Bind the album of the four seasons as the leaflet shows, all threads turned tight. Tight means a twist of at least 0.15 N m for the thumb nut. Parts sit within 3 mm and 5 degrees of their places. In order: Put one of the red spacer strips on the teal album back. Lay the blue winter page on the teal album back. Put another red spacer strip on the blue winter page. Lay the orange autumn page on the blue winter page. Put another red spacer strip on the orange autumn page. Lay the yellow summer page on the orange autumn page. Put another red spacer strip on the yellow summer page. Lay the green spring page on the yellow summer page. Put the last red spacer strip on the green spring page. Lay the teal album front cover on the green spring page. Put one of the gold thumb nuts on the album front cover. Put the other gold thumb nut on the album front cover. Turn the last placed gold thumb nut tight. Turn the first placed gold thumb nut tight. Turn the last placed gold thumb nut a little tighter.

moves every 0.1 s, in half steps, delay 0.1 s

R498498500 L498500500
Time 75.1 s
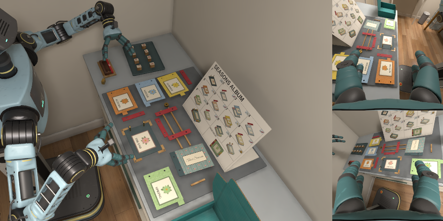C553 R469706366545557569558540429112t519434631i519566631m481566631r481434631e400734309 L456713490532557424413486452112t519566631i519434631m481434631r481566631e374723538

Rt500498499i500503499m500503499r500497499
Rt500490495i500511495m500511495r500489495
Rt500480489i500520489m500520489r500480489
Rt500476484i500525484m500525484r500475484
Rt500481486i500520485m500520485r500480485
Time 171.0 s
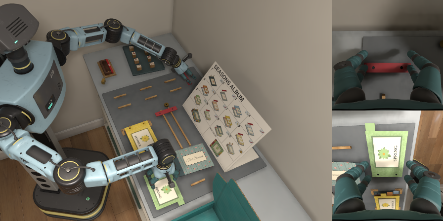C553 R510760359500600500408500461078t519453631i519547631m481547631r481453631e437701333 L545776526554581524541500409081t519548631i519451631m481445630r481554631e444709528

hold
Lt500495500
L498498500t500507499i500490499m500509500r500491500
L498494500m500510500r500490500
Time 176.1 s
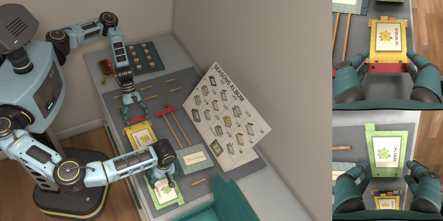C553 R510760358500600500408500461078t519453631i519547631m481547631r481453631e437701333 L479763435524580446409499458078t519547631i519453631m481446630r481554630e438704535

hold
L500500492
L501500486500500498500
L502502480
L504502480
L503502484500498498500
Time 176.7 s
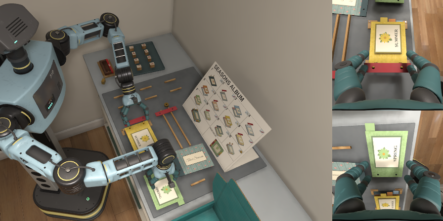C553 R510760358500600500408500461078t519453631i519547631m481547631r481453631e437701333 L479764433525580446409499458078t519547631i519453631m481446630r481554630e439705533

L500500490
hold
hold
L498502500
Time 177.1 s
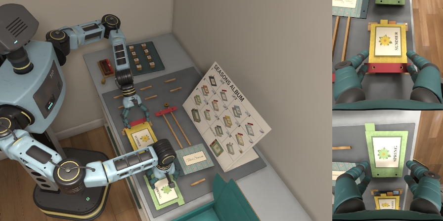C553 R510760358500600500408500461078t519453631i519547631m481547631r481453631e437701333 L480764431526580446410500457078t519547631i519453631m481446630r481554630e441705531

L498504500
L498506500
L498506500
L498506500
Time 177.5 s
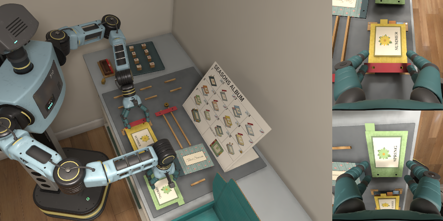C553 R510760358500600500408500461078t519453631i519547631m481547631r481453631e437701333 L480765431526580446410500457078t519547631i519453631m481446630r481554630e441706531

L498508500
L498508500
L498510500
L498512500
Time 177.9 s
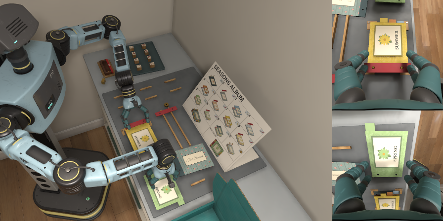C553 R510760358500600500408500461078t519453631i519547631m481547631r481453631e437701333 L480766431526580446410500457078t519547631i519453631m481446630r481554630e441706531

L498514500
L498516502
L498516502
hold
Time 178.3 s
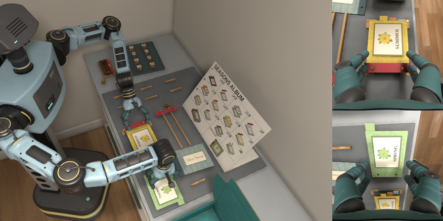C553 R510760358500600500408500461078t519453631i519547631m481547631r481453631e437701333 L480768431526580446410500457078t519547631i519453631m481446630r481554630e441707531

hold
hold
hold
Lt500513500i500487500m500539502r500461502
L498498500t500516500i500484500m500534505r500466505
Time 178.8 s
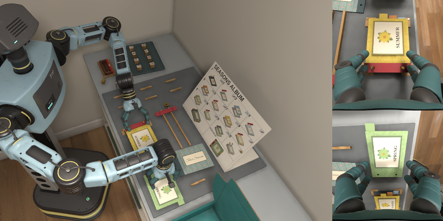C553 R510760358500600500408500461078t519453631i519547631m481547631r481453631e437701333 L480770431526580446410500457078t519547631i519453631m481446630r481554630e441708531

Lt500513500m500532505r500468505
Lm500530504r500470504
Lm500528503r500472503
Lm500526502r500474502
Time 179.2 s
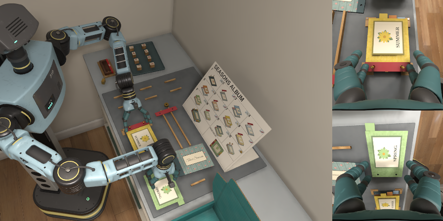C553 R510760359500600500408500461078t519453631i519547631m481547631r481453631e437701333 L480770431525580446410500457109t519562631i519437631m481446635r481554635e441708531

L498498498m500524502r500475502
Lm500522502r500477502
L498496498m500520501r500479501
L498494500m500518501r500481501
L498492500m500516501r500483501
